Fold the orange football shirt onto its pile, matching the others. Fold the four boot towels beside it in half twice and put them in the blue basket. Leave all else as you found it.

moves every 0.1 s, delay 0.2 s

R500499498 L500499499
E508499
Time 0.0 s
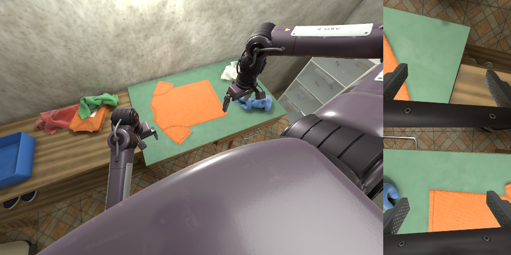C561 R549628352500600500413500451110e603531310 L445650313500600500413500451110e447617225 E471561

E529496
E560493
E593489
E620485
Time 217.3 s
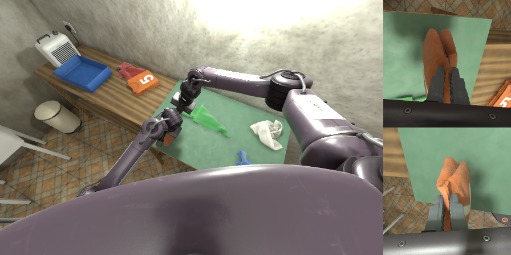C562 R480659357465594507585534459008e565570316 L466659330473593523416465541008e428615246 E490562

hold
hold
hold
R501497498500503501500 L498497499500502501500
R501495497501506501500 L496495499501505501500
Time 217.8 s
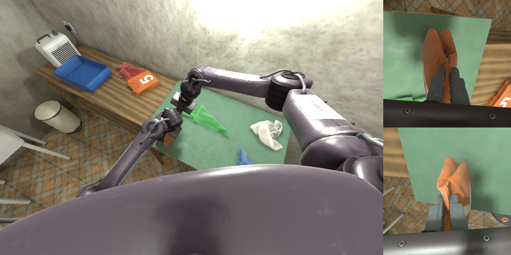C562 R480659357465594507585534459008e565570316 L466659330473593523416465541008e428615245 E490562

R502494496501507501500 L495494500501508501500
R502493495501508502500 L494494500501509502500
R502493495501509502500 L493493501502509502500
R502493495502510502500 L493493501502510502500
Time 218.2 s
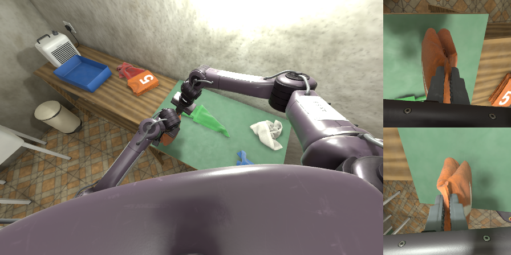C562 R481657356464593512579536451008e569571315 L464657330474593527421463550008e425614244 E490562

R502493495502511502500 L493493501501511502500
R503492495501511502500 L493492502501511502500
R502492494501512502500 L493492502502512502500
R502493493502513502500 L492492502502512502500
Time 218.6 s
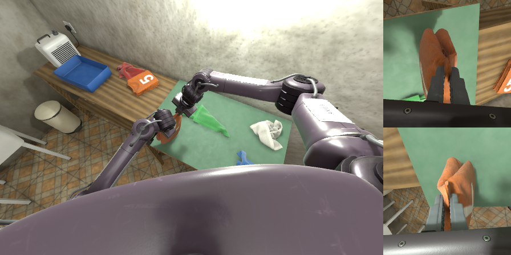C562 R481654355464591519569540440008e574572313 L461654331476591533431460561008e422614242 E490562

R501493493502513502500 L492492503502512502500
R501492493502513501500 L493493503502513501500
R502492492502513501500 L492493504501514501500
R501493492501513501500 L491493504501514501500
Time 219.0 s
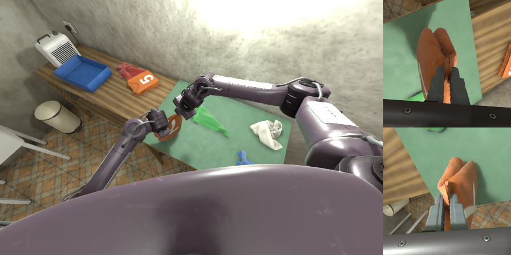C562 R482651352467590529555543428008e576574311 L458651333481590540445457571008e418613240 E490562

R501493492501513500500 L493493504502514501500
R500493491502514500500 L493493504502514501500
R500494490502514501500 L494493504501513501500
R501494490502513501500 L496494503501513501500
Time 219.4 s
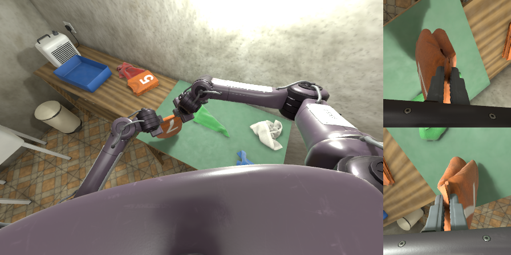C562 R482648348474589538536546419008e576576311 L454648336490589545464454581008e417613237 E490562

R503495489501513500500 L500495501502513501500
R505496489501513500500e492503501 L502495501502513501500
R507496488501512500500 L504496500501512500500
R509496488502512500500 L507496499501512500500
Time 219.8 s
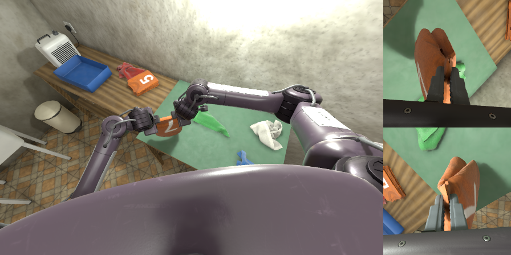C562 R484646345480588544521547414008e574579310 L454646337497588548479453585008e417613236 E490562

R511497487501511500500 L510497499501511500500
R512497486501510500500 L511497499501510500500
R513497487501510500500 L512497498501510500500
R513498488501509500500e497500501 L512497497501509501500
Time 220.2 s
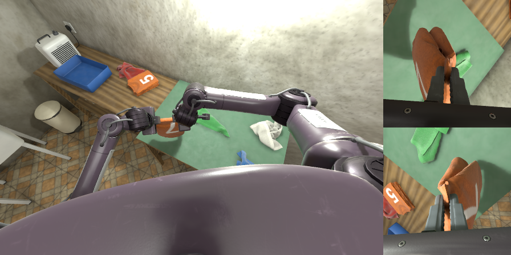C562 R488645339487587548507549413008e572582309 L457645337505587549493452587007e418613237 E490562

R511498489501508500500e496491507 L511498497501508500500
R510498490501507500500e495488508 L509499497501506500500
R506499494e496492505 L505499498501504500500
R502500497
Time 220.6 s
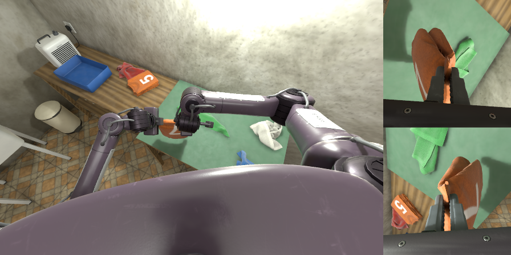C562 R493645335493586551495550414007e571580310 L462645336511586549504450587007e417613237 E490562

hold
hold
R501499499500501500500
hold
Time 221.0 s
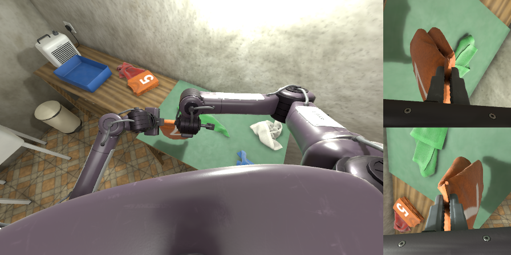C562 R493645335494586550495550414007e571579311 L462645336512586549505450586007e417613237 E490562

hold
hold
hold
hold
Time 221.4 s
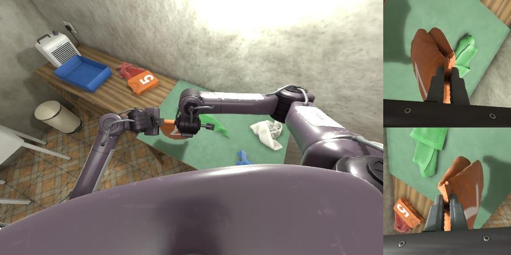C562 R494645335494586551495550414007e570579311 L462645336512586549504450586007e417613237 E490562

hold
hold
hold
hold
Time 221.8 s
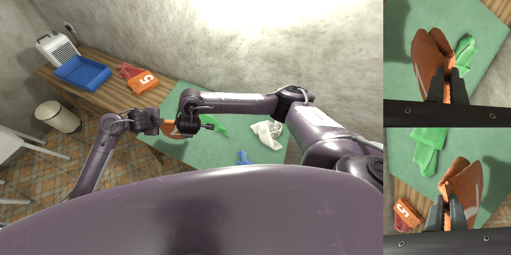C562 R493645335494586550495550414007e570579311 L462645336512586549504450586007e417613237 E490562

B500501499
B501504497
B502509494
B503515491
B504520488
B506525485
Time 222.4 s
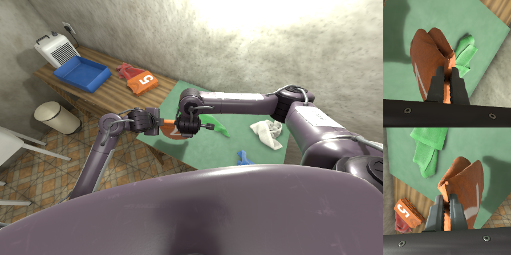C562 R493645335494586550495550414007e569579311 L462645336511586549505450586007e415613238 E490562

R498499498 B507530481
B508534478
B509538476
B510542473
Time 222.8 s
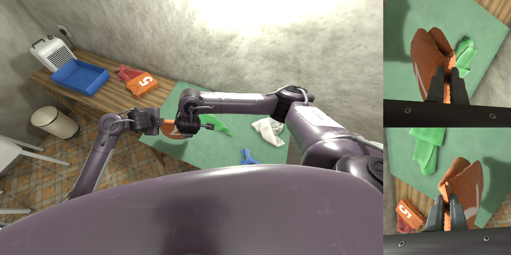C562 R493645335494586550495550414007e569579310 L462645336512586549505450586007e415613238 E490562

B510546470
B511550468
B513553467
B514555465
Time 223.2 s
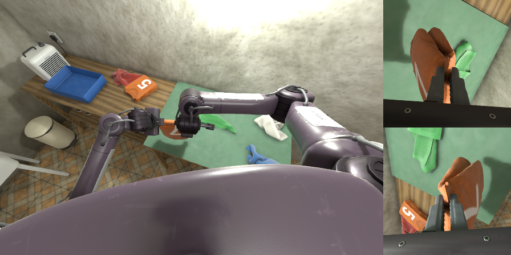C562 R493645335494586550495550414007e568579310 L462645336512586549505450586007e413613238 E490562

B514558463
B515560461
B515562460
B515563460
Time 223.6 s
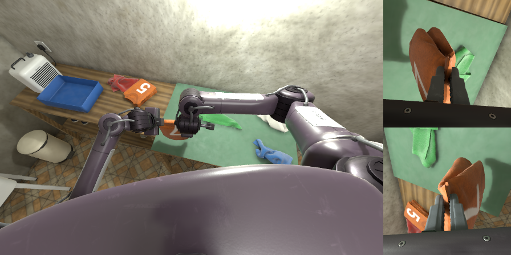C562 R493645335494586550495550414007e570579311 L462645336512586549504450586007e417613237 E490562

B516564459
B516564459
B516565459
B516564459
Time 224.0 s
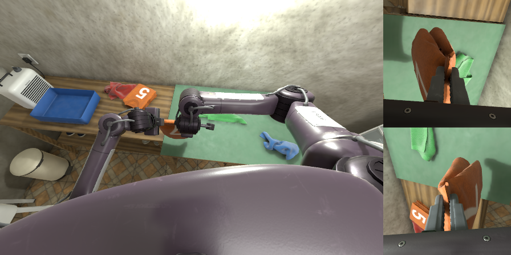C562 R493645335494586551495550414007e570579311 L462645336512586549504450586007e417613238 E490562

B516563459
L501499499 B515562460
B515561461
B515559462
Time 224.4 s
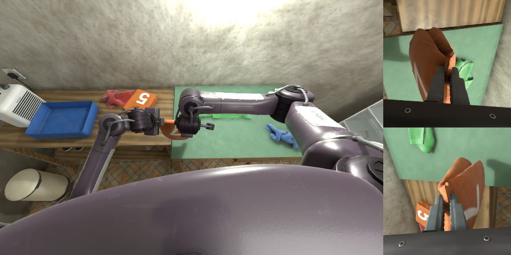C562 R494645335494586551495550414007e568579310 L462645336512586549504450586007e414613239 E490562

B514557463
B513554466
B512551468
B511547470
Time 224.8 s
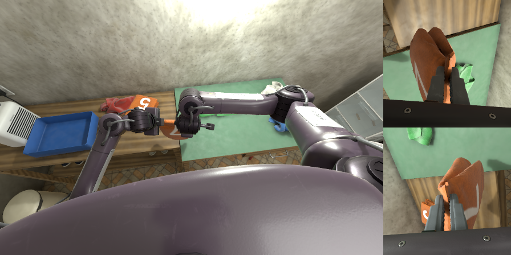C562 R494645335494586551495550414007e571579311 L463645336512586549504450586007e417613237 E490562

B510544471
B509540474
B508536477
B507531480
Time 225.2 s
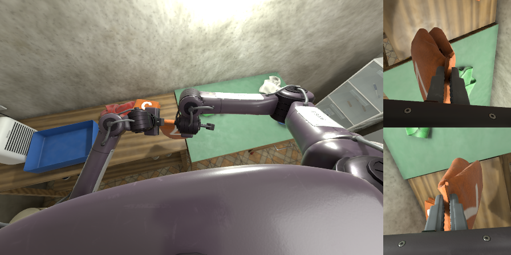C562 R494645335494586551495550414007e570579310 L463645336512586549504450586007e415613238 E490562

B506527483
B505522486
B504517490
B503511493
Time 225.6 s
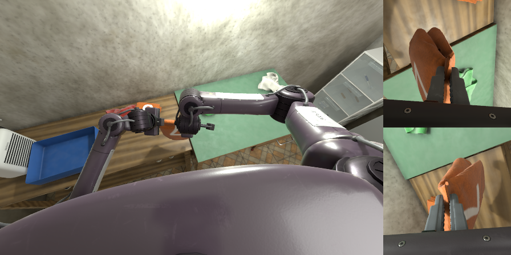C562 R494645335494586551495550414007e571579311 L463645336512586549504450586007e418613237 E490562

B501506496
B502504498
B508510500
B518520500
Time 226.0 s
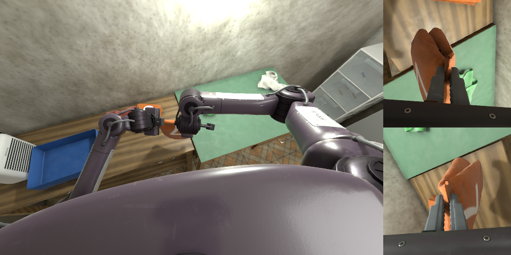C562 R494645334494586550495550414007e571579311 L463645336512586549504450586007e417613237 E490562

B528531500
B535538500
B538541501
B536540501
